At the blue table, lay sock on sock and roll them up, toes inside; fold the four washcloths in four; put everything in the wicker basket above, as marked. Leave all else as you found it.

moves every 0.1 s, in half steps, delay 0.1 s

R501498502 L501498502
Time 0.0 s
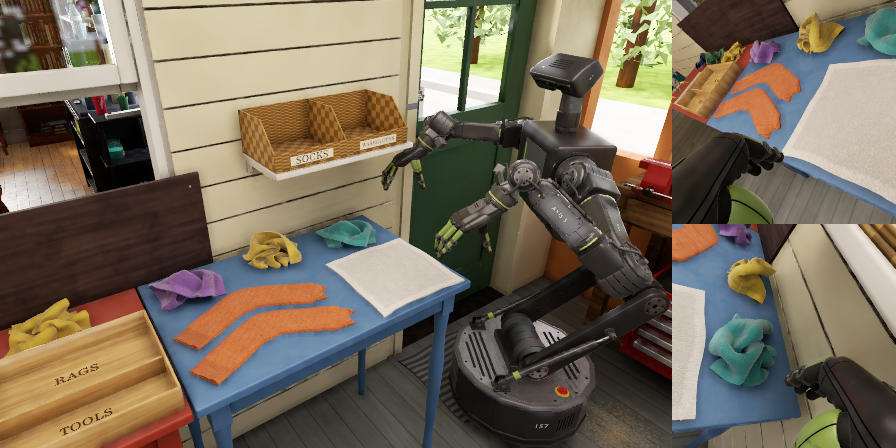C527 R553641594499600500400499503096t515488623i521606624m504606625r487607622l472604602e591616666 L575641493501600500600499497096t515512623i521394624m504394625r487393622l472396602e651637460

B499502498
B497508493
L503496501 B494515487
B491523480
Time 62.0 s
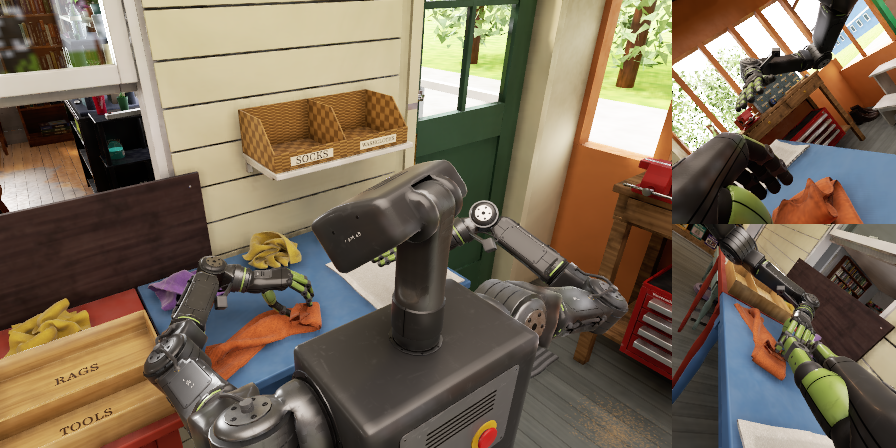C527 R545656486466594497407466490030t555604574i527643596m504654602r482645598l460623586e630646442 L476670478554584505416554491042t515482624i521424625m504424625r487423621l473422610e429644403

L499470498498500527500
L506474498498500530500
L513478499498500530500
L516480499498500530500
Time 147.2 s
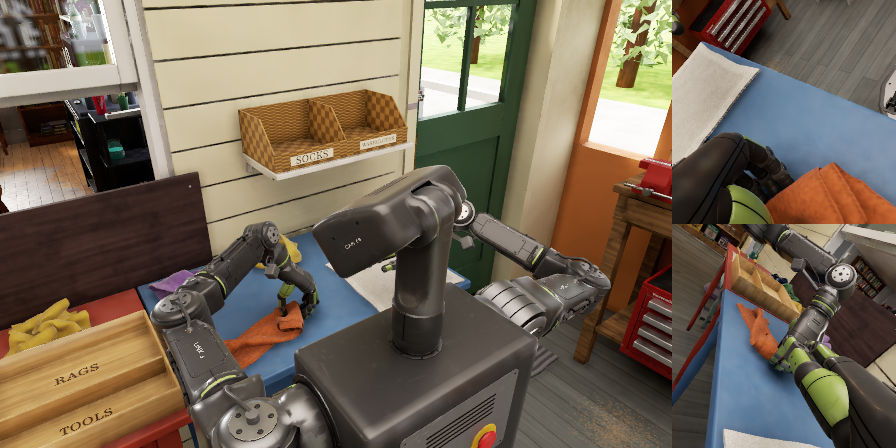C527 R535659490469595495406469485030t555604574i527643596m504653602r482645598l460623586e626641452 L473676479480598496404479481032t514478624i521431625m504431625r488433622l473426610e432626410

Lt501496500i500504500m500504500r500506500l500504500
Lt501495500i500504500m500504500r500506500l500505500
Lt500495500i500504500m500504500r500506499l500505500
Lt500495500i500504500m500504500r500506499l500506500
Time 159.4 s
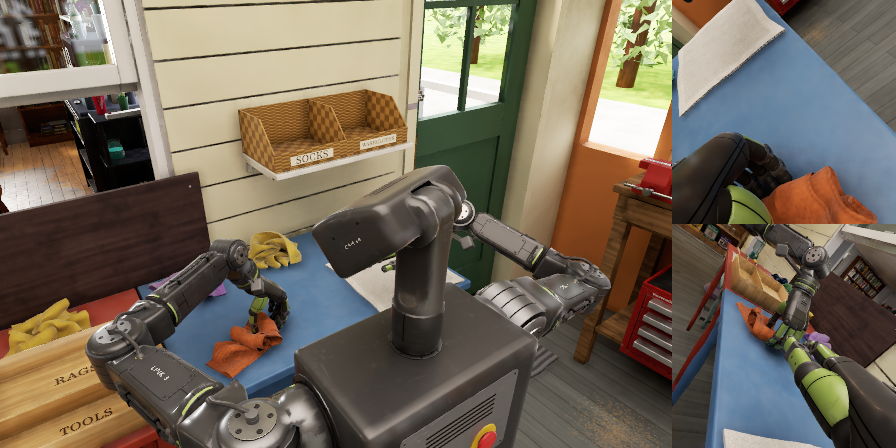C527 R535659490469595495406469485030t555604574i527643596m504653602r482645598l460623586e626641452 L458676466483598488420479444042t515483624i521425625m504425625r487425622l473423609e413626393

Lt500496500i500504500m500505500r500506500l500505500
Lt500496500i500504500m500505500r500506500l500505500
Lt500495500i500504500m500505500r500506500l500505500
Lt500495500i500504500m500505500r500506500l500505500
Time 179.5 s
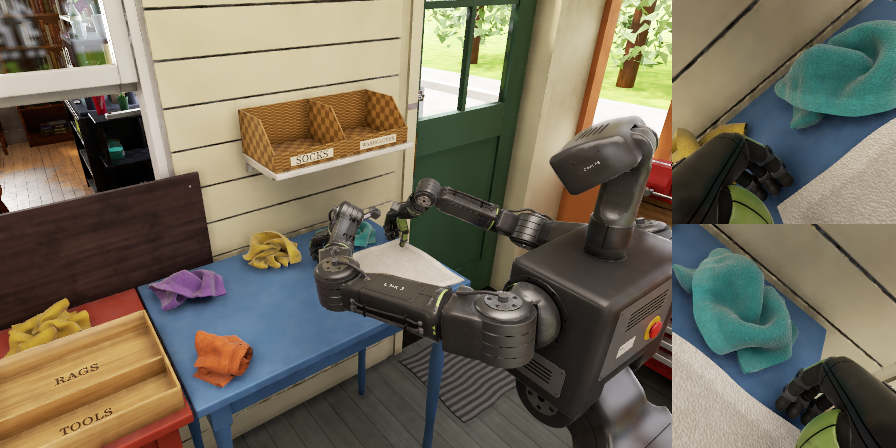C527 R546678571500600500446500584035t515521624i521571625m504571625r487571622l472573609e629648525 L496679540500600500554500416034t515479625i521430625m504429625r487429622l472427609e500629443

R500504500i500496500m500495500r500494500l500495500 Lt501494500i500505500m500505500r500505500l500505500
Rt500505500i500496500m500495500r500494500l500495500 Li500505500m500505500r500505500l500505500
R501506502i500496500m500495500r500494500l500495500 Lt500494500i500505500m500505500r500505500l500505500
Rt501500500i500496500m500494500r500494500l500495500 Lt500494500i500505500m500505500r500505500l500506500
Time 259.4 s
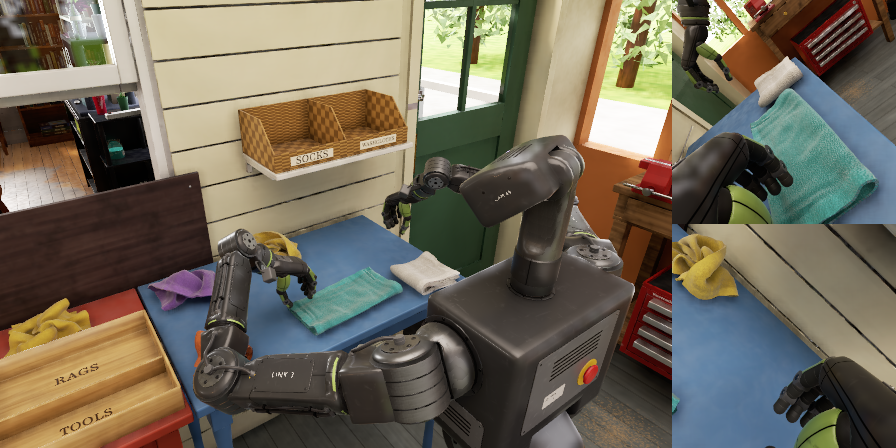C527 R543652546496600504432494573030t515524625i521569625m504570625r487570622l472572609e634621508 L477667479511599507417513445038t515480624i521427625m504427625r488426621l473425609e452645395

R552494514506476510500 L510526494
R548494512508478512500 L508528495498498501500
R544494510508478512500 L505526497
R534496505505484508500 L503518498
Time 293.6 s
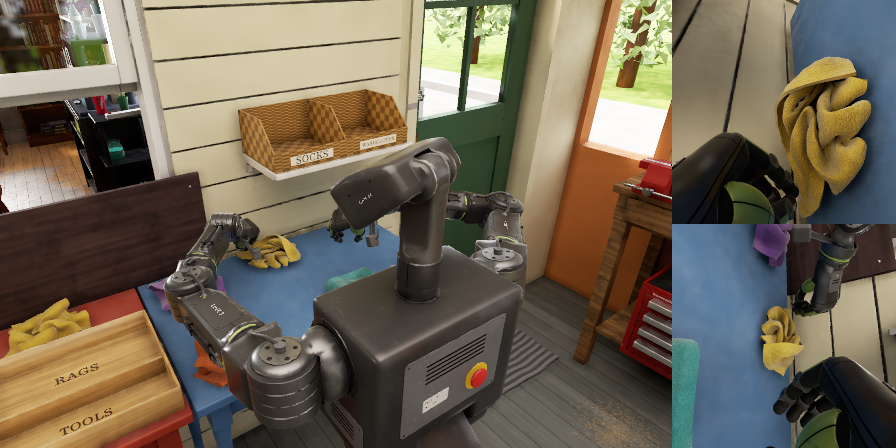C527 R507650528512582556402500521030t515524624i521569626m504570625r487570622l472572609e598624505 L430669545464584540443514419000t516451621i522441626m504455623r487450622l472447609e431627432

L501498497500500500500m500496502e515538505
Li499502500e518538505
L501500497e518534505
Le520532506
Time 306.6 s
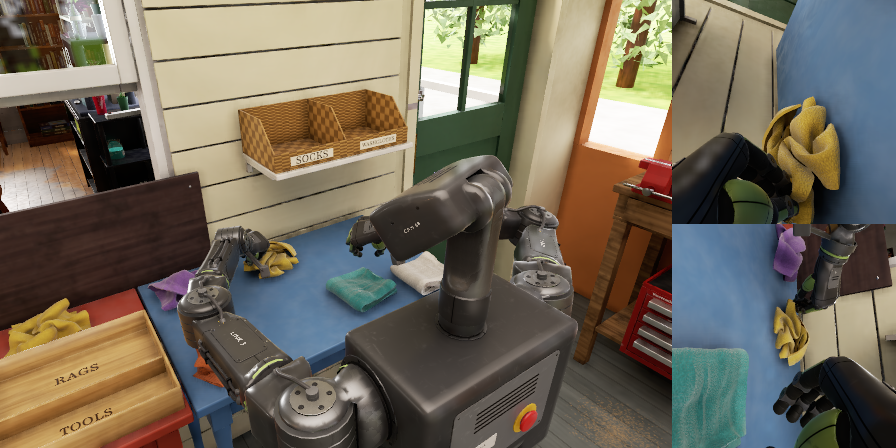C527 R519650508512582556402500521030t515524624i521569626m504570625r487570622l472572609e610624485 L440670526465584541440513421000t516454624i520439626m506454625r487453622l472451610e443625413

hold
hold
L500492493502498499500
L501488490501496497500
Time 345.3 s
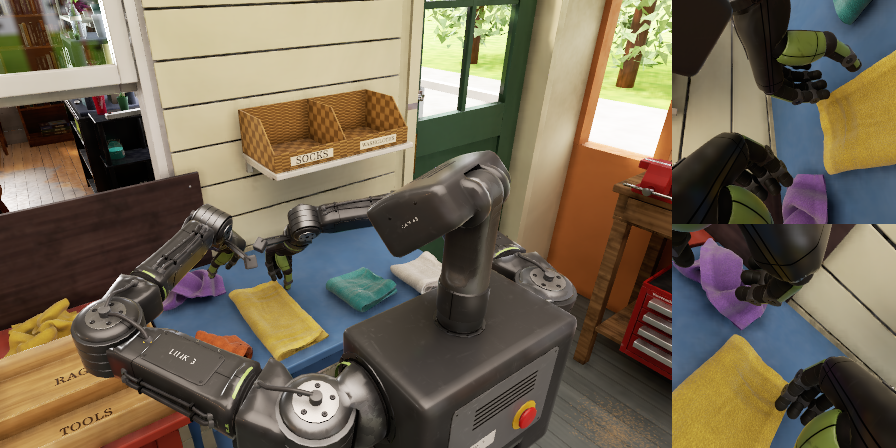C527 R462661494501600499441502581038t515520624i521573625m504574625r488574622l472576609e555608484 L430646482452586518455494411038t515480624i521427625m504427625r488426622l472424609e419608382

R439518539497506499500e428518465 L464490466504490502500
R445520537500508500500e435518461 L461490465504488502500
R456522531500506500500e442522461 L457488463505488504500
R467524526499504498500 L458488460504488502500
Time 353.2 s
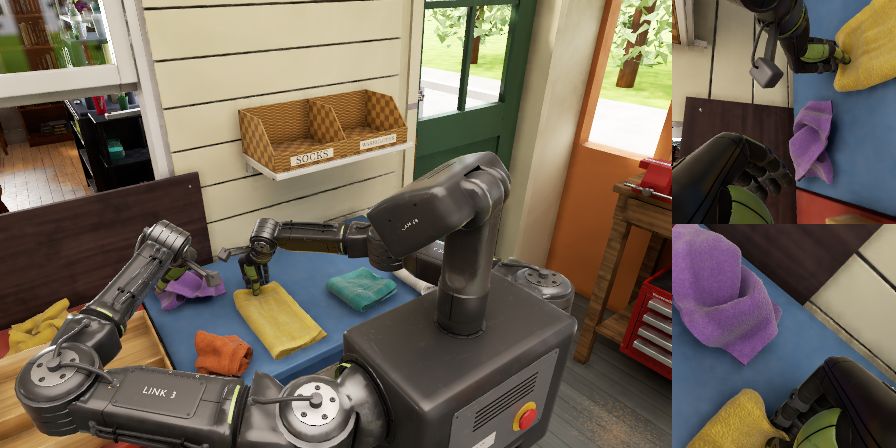C527 R442678508504600494446507584000t514533624i521547625m502547625r487547621l472549610e527622466 L407641463444582514474499403038t515480624i521427625m504427625r488426622l472424609e413609360

R511466491508500505500
R516454485509500506500
R519450478510500508500e535482530 Le500498500
R521454473509500506500e535486525
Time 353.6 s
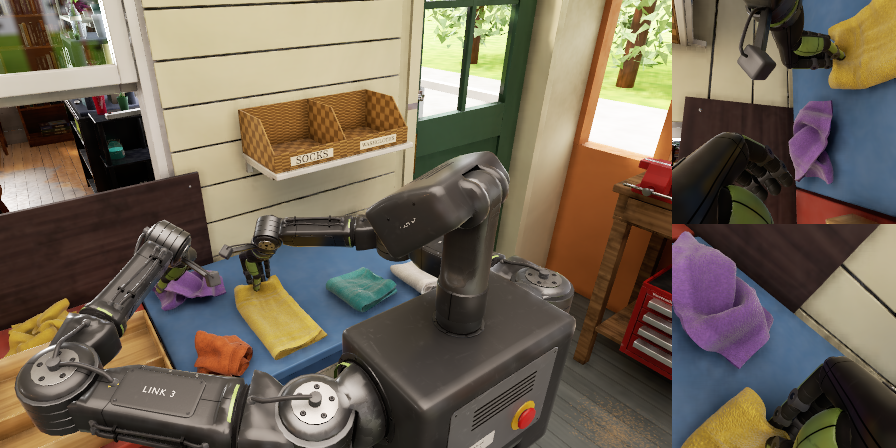C527 R444670506500600501446499584000t515534623i521548625m502547625r487547621l472549610e536617474 L407641463444582514474499403038t515480624i521427625m504427625r488426622l472424609e413609360

R522456467509500506500
R525462465508500505500
R524472471507500503500
R517482478504500502500
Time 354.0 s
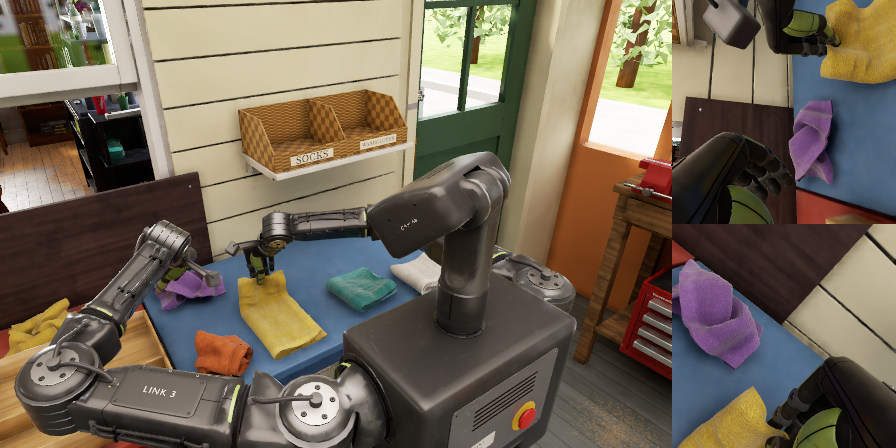C527 R449662499495600508446491584000t515534623i521548625m502547625r487547621l472549610e543613478 L407641463444582514474499403038t515480624i521427625m504427625r488426622l472424609e413609360

R509490487
hold
R503498501500500500500
hold
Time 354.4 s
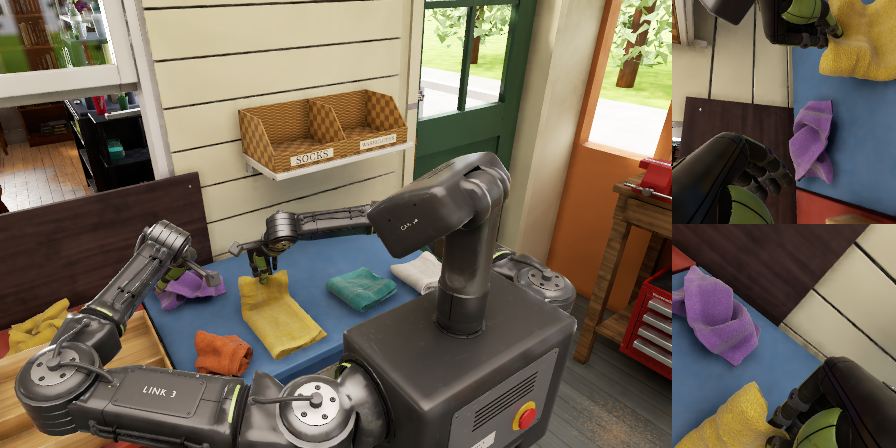C527 R450660497494599509446490584000t515534623i521548625m502547625r487547621l472549610e543612478 L407641463444582514474499403038t515480624i521427625m504427625r488426622l472424609e413609360

R503498498
R506494494
R508490490503500501500
R513486482504500502500
R518484477505500504500
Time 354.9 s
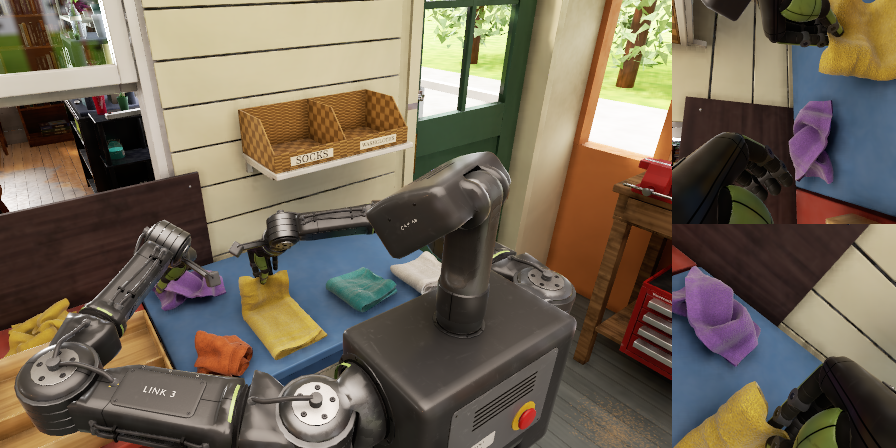C527 R451659495494599510446488583000t515534623i521548625m502547625r487547621l472549610e545611479 L407641463444582514474499403038t515480624i521427625m504427625r488426622l472424609e413609360

R525482468506500506500
R528482463508500505500
R529484460508498505500
R530488457508498505500e512484504
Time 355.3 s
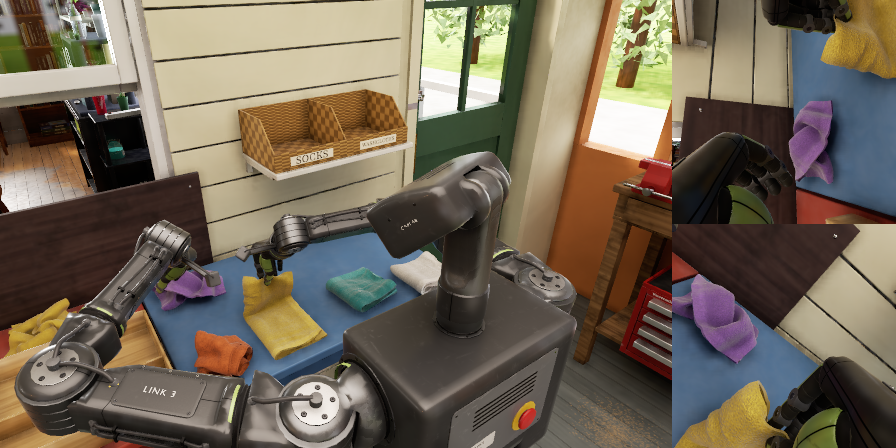C527 R455656490491598515447483583000t515534623i521548625m502547625r487547621l472549610e548610481 L407641463444582514474499403038t515480624i521427625m504427625r488426622l472424609e413609360

R530494457508500505500
R531500456508500505500
R531506456509500506500
R531510456512500507500
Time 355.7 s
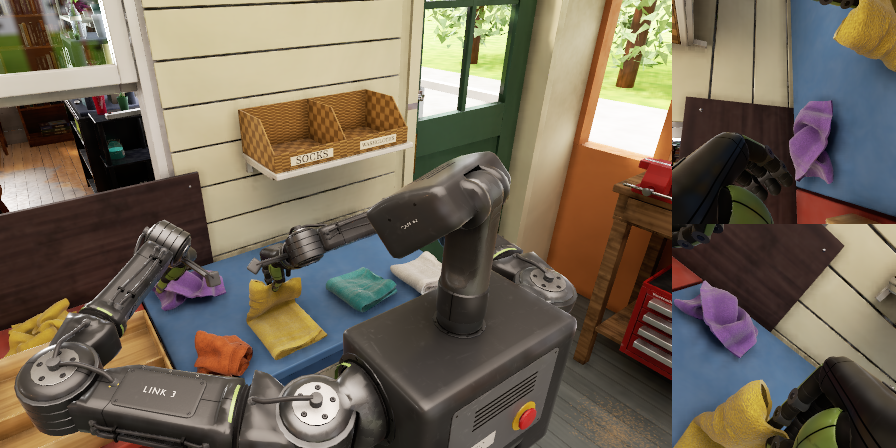C527 R461655479486597521447474581000t515534623i521548625m502547625r487547621l472549610e551608482 L407641463444582514474499403038t515480624i521427625m504427625r488426622l472424609e413609360

R531514456510500505500
R530516457509500506500
R529520460509500506500e491508496
R528524463510500505500m503491495
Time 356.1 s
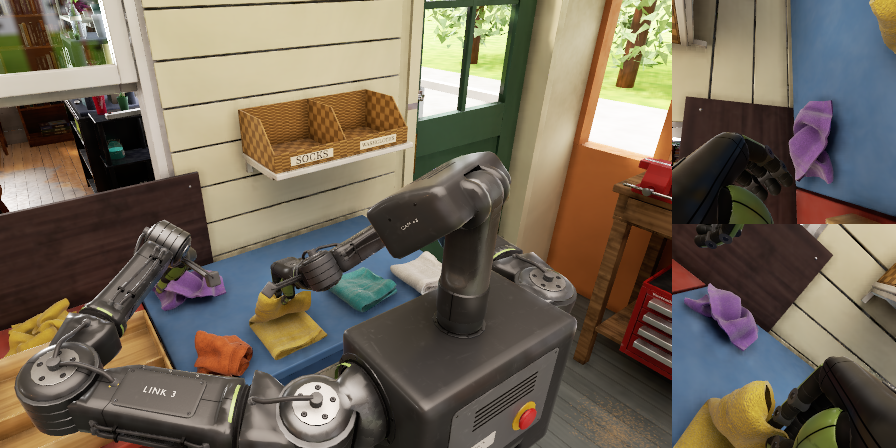C527 R467658471481594528449466579000t515535623i521548625m502547625r487547621l472549610e551610482 L407641463444582514474499403038t515480624i521427625m504427625r488426622l472424609e413609360

R526528467510500505500
R523530469509500506500
R518528477508500505500
R515526483507500503500
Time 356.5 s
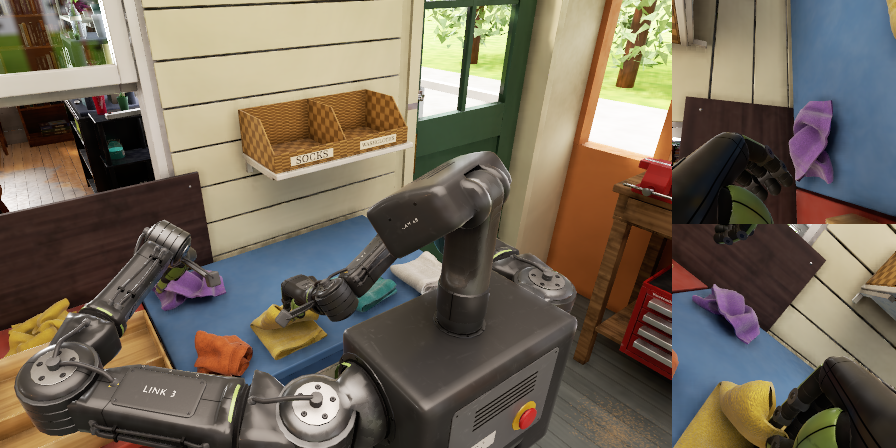C527 R472664464477591535450458576000t515535623i521548625m502547625r487547621l472549610e548613481 L407641463444582514474499403038t515480624i521427625m504427625r488426622l472424609e413609360

R510520486504500502500
R508512490
R505504497503500501500
hold
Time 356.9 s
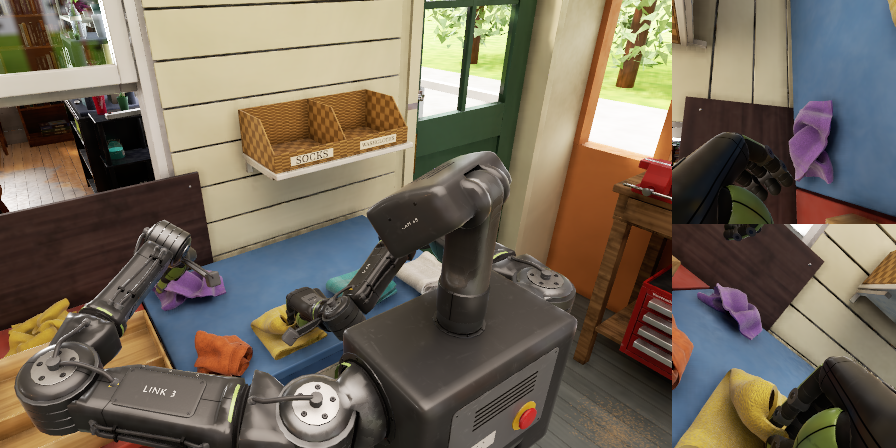C527 R474668461475589538451455575000t515535623i521548625m502547626r487547621l472549610e546617480 L407641463444582514474499403038t515480624i521427625m504427625r488426622l472424609e413609360

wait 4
R502498499
hold
hold
R504504495497502499500e493500497
R506510491497504499500e491506496
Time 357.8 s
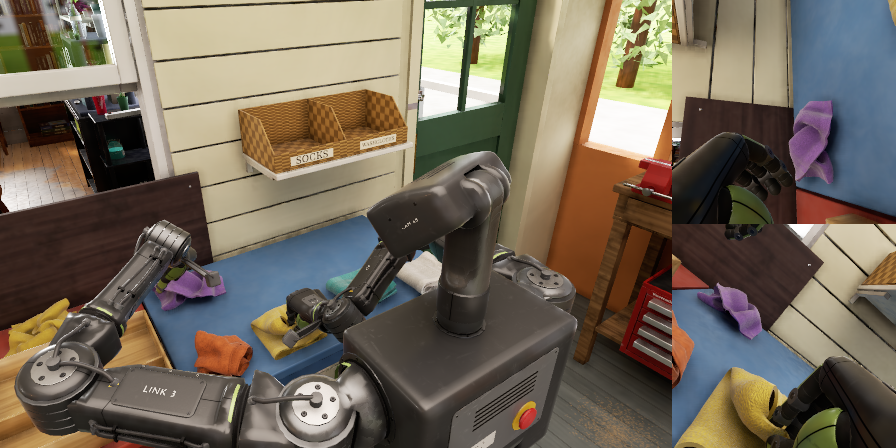C527 R474669461475589539451454574000t515535623i521548625m502547626r487547621l472549610e546617480 L407641463444582514474499403038t515480624i521427625m504427625r488426622l472424609e413609360

R508514486497506499500e486510492
R509516485496506498500
R509512487496506498500
R507512488
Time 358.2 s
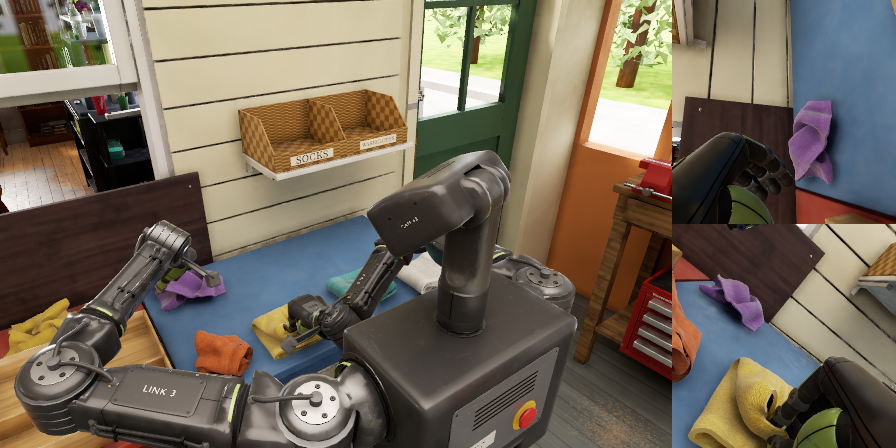C527 R475672459477590537454457577000t515535623i521548625m502547626r487547621l472549610e543619479 L407641463444582514474499403038t515480624i521427625m504427625r488426622l472424609e413609360

R505506492500502500500
R503500498500502500500
hold
hold
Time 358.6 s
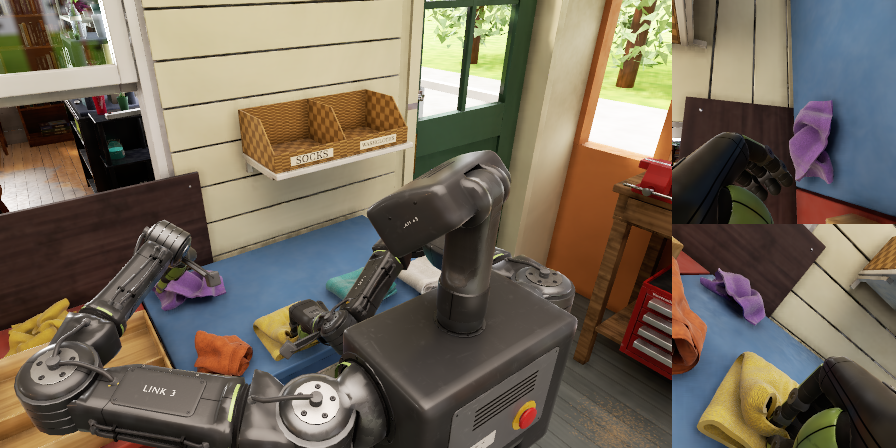C527 R475674457479591537455458579000t515535623i521548625m502547626r487547621l472549610e542621478 L407641463444582514474499403038t515480624i521427625m504427625r488426622l472424609e413609360

R503498498t503526490i498485493m503494496r500502501l500502500
R503496498t502513496i499498498m502503498r500508501l499508501
R503494498t500497500i500512501m501514500r499520502l499520501
R504494500t500491501i500517500m500516500r500514500l501517500
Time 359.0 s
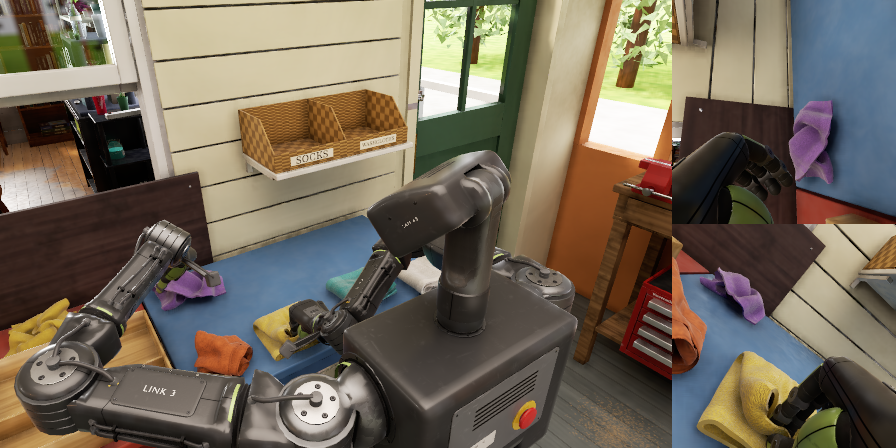C527 R476673457479591537455458579000t515536623i521552626m504551625r487553622l471554610e542621478 L407641463444582514474499403038t515480624i521427625m504427625r488426622l472424609e413609360

R504492500t500488502i500516500m500516500r501507499l501510499
R503492498t500492501i500510500m500508500r501505499l501504499
R503494498t500498500i500503500
R503496498i500499500
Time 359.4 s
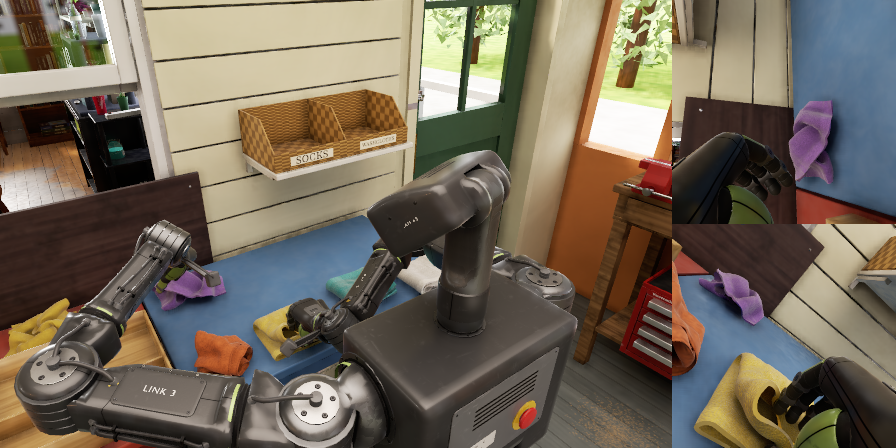C527 R476672457479591537455458579028t515526624i521569626m504568625r488567622l472569610e542620478 L407641463444582514474499403038t515480624i521427625m504427625r488426622l472424609e413609360

Rm500499500
R503496501
hold
hold
hold
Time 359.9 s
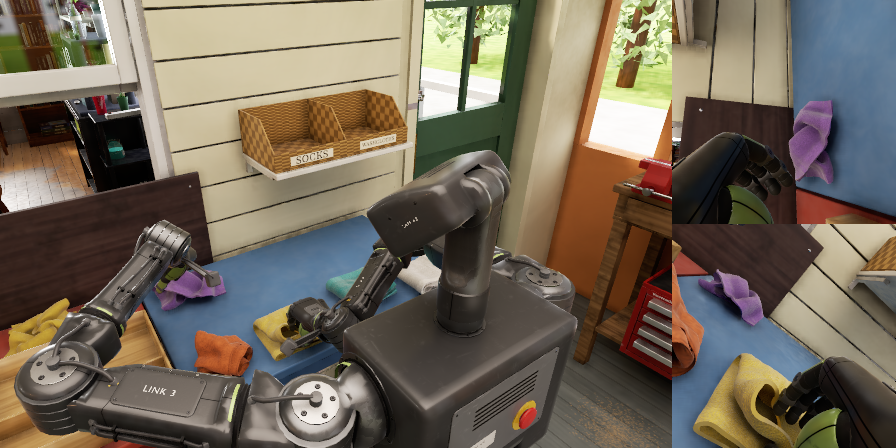C527 R476672457479591537455458579026t515526624i521567626m504567625r488568622l472570610e542620478 L407641463444582514474499403038t515480624i521427625m504427625r488426622l472424609e413609360

R507494493499498498500t500497500i500503500m500503500r500503500l500503500
R514488484496494498500
R519480481492492495500
R520474483488492493500
R513468491486494492500
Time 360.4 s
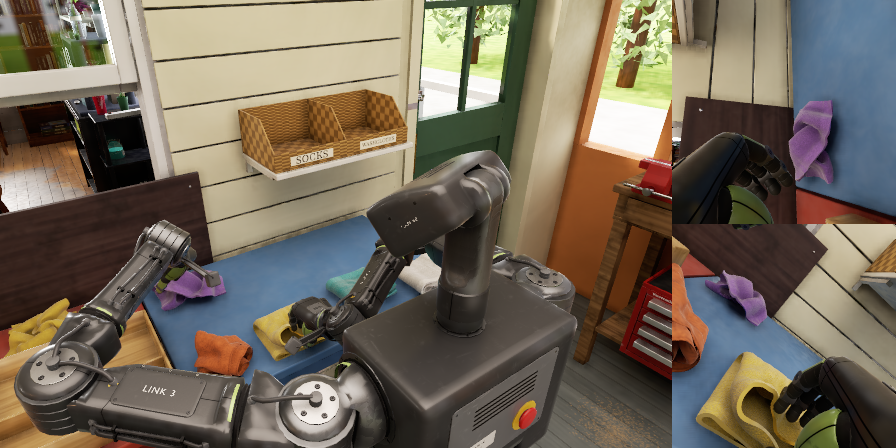C527 R478670454480592533451461578032t515523624i521570626m504570625r488571622l472572610e544619479 L407641463444582514474499403038t515480624i521427625m504427625r488426622l472424609e413609360

R509464504485498491500e525472513
R510460508484500489500
R512458511484500489500
R509464511487500491500
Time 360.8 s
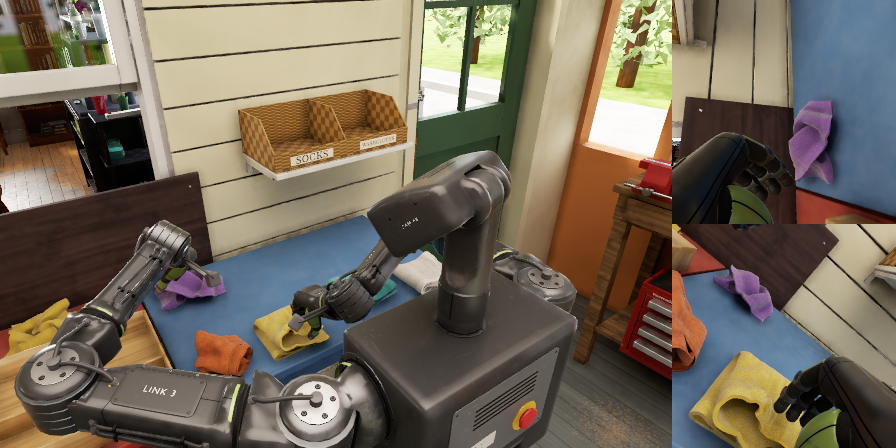C527 R481663454486597522447474581032t515523624i521570626m504570625r488571622l472572610e549614482 L407641463444582514474499403038t515480624i521427625m504427625r488426622l472424609e413609360

R507474507491500494500
R505484504
hold
hold
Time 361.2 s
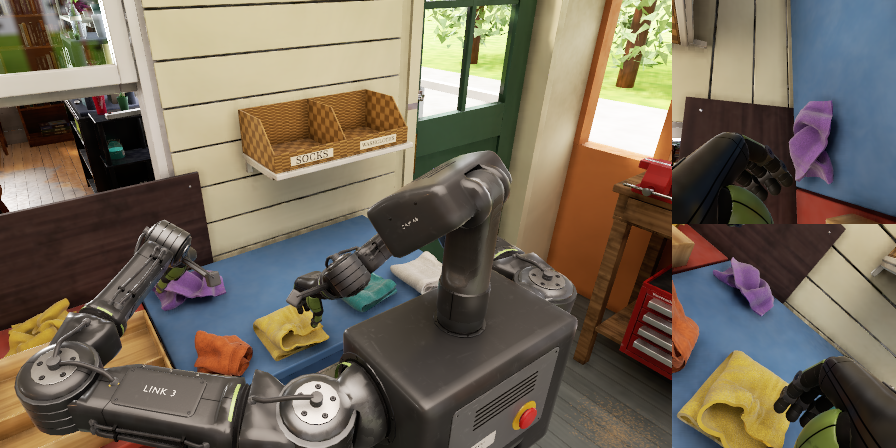C527 R482657455491598515446482582032t515523624i521570626m504570625r488571622l472572610e553611483 L407641463444582514474499403038t515480624i521427625m504427625r488426622l472424609e413609360

hold
B503503500
B511510500
B521521500
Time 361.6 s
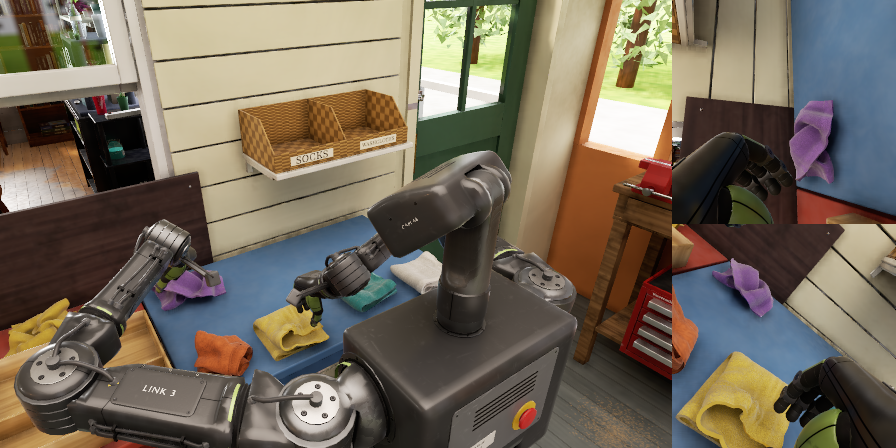C527 R481657456490598515446482582032t515523624i521570626m504570625r488571622l472572610e550611484 L406640464444581515474499403038t515480624i521427625m504427625r488426622l472424609e411609361

R494502502499500498500 B531531501
R489502502 B538537501
B540539501
B538538501
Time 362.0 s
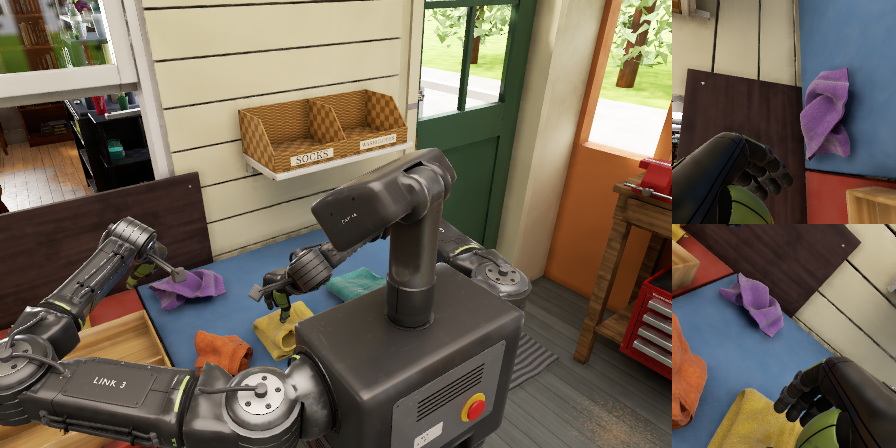C527 R461657460491598515446483582032t515523624i521570626m504570625r488571622l472572610e535611487 L387641468444582514474499403038t515480624i521427625m504427625r488426622l472424609e396609364

B533532501
B525524501
B514513500
hold
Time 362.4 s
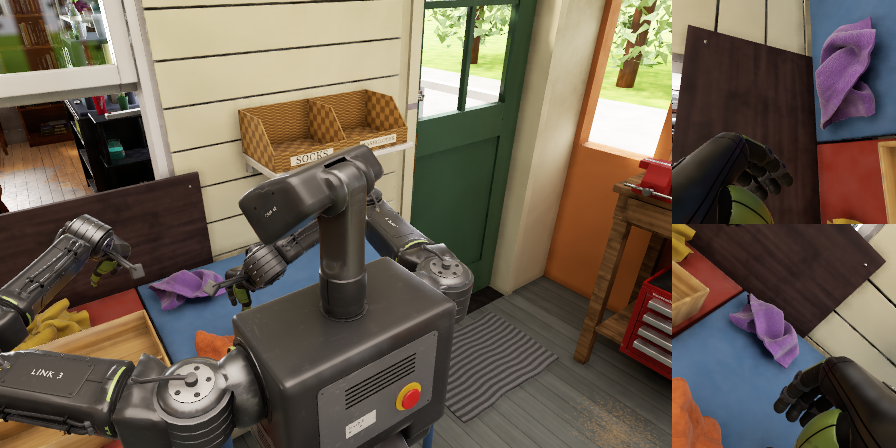C527 R443657464491599515445483582032t515523624i521570626m504570625r488571622l472572610e515611492 L368642472445582514474499403038t515480624i521427625m504427625r488426622l472424609e376609368

L511492498501500502500
hold
hold
hold
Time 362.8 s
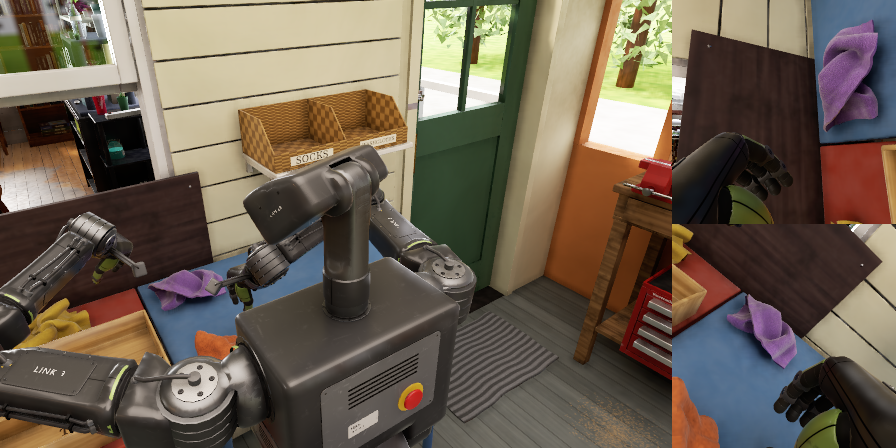C527 R444657464490598515446482582032t515523624i521570626m504570625r488571622l472572610e514611492 L370640472444581515474500403038t515480624i521427625m504427625r488426622l472424609e375609368

hold
hold
hold
hold
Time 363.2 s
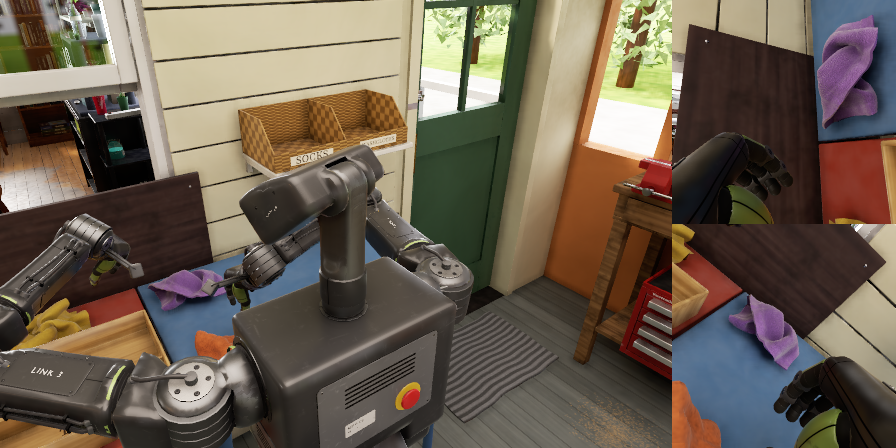C527 R443657464491598515446483582032t515523624i521570626m504570625r488571622l472572610e514611492 L369641472444582514474500403038t515480624i521427625m504427625r488426622l472424609e375609368

hold
R498498508t500498500i500502500m500502500r500502500l500502500
R495498518
R490500533497500499500
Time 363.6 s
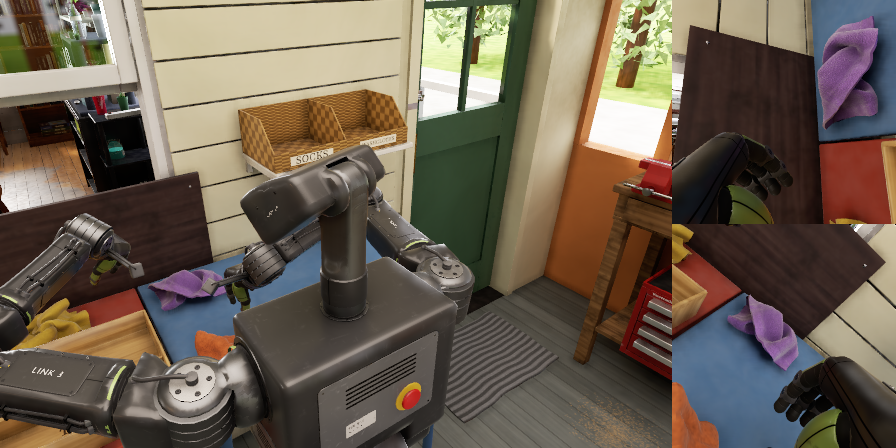C527 R443657465491598515445483582034t515522624i521571626m504571625r488572622l472573610e514611492 L369641472444582514474500403038t515480624i521427625m504427625r488426622l472424609e375609368

R484502546
R481502552497502499500
R480504553497502499500
R478504552e509504504
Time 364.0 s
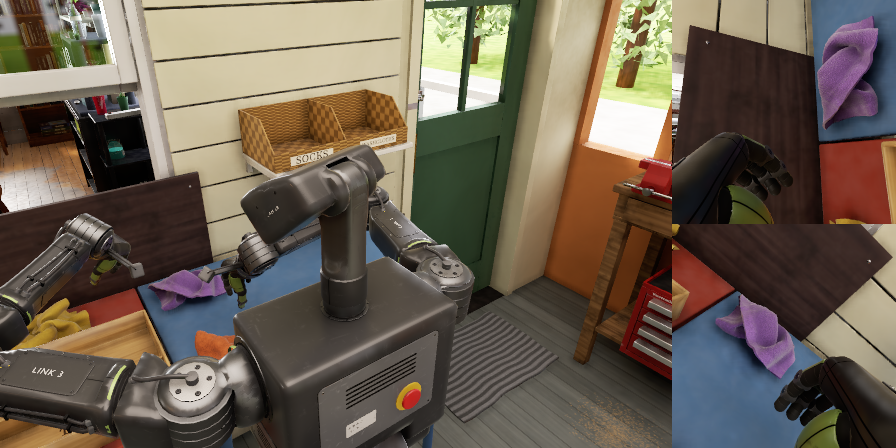C527 R439658475492599513446485583036t515522624i521572626m504572625r488573622l472574610e518612494 L369641472444582514474500403038t515480624i521427625m504427625r488426622l472424609e375609368

R477506550498500501500e509502504
R477512550497500499500e507506503
R477518550e497512499
R480520546e494514499
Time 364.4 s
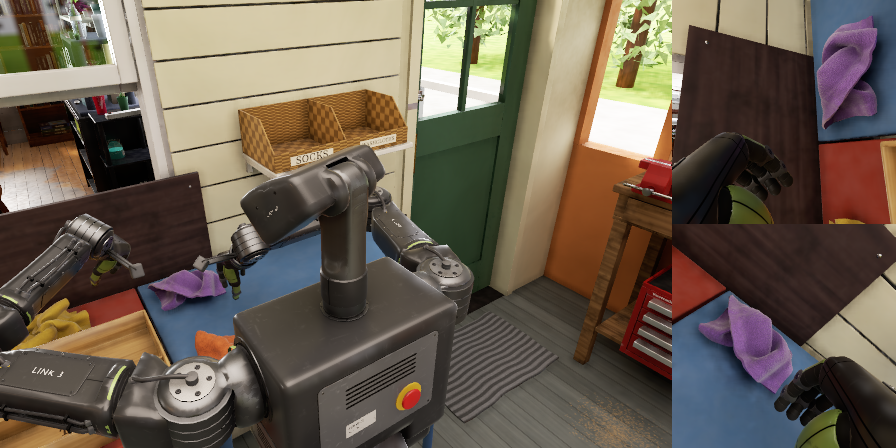C527 R433660487493599511446487583036t515522624i521572626m504572625r488573622l472574610e519613494 L369641472444582514474499403038t515480624i521427625m504427625r488426622l472424609e375609368

R481524541e494516499
R486518530498500501500
R493512519
R498502508
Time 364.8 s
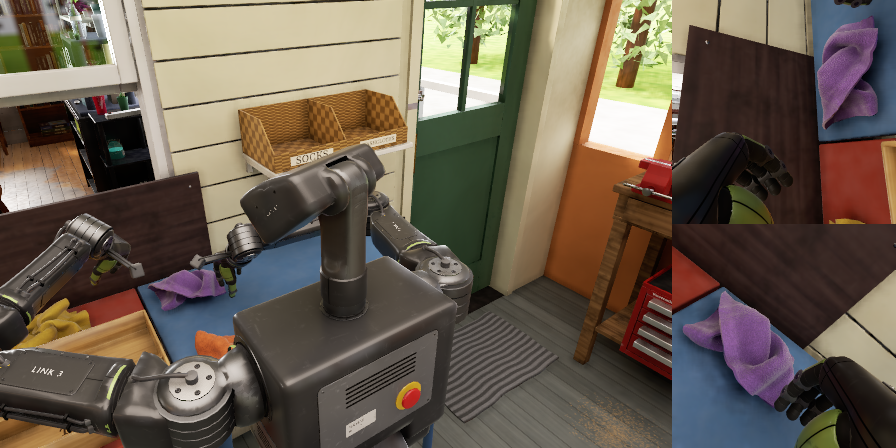C527 R429665495494599510446488583036t515521624i521572626m504572625r488573622l472574610e519616494 L369641472444582514474499403038t515480624i521427625m504427625r488426622l472424609e375609368

hold
hold
R497498507
R490498518
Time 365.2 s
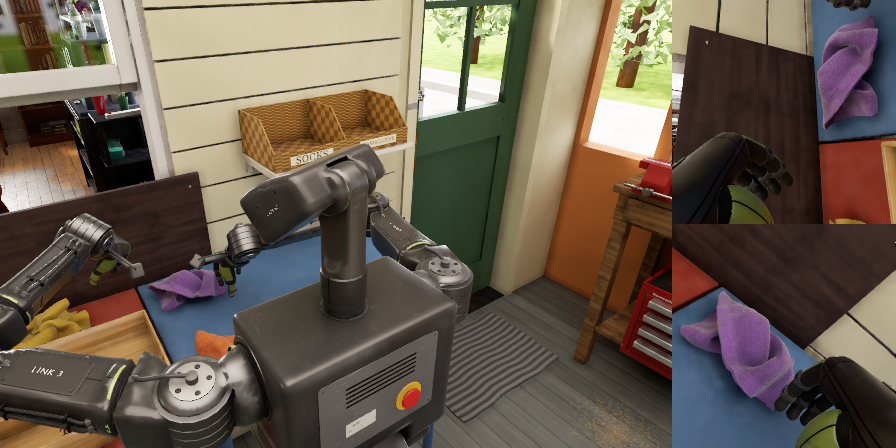C527 R428666496493599510446488583036t515521624i521572626m504572625r488573622l472574610e519617494 L369641472444582514474500403038t515480624i521427625m504427625r488426622l472424609e375609368

R485500529
R481502533500502500500
R482504531497502499500
R484510527
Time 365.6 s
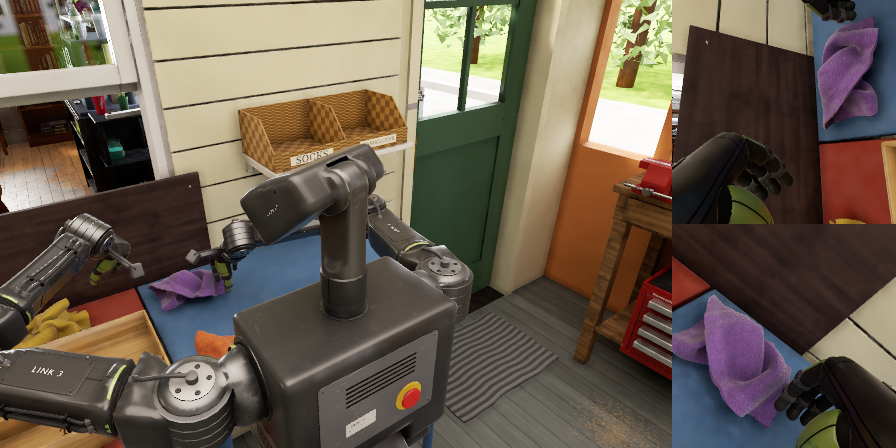C527 R424667503494599509446489584036t515521624i521572626m504572625r488573622l472574610e516618493 L369641472444582514474500403038t515480624i521427625m504427625r488426622l472424609e375609368

R489522524
R492532517500500500500
R495530510e492512495
R499522506500500500500 Le500502500
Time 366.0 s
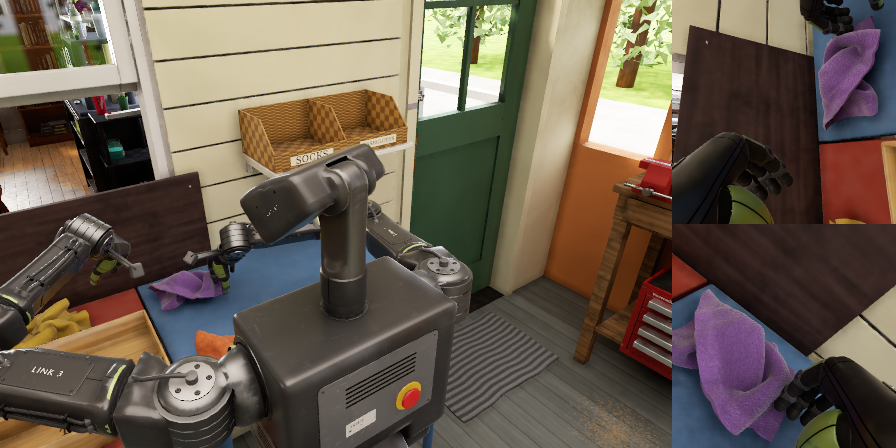C527 R422672506495600508446490584036t515521624i521572626m504572625r488573622l472574610e514621493 L369641472444582514474500403038t515480624i521427625m504427625r488426622l472424609e375609368

R502510503
hold
R502494499
hold
